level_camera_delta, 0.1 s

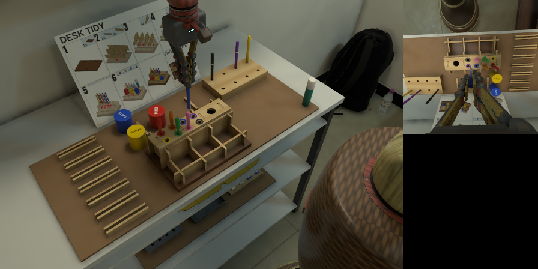R -43 574 727, 1 100 1, -79 1 -61, 7. Base. Camera 1604, -1 74 68, 100 1 0

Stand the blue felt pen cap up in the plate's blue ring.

R485500481499500501493 B500500500
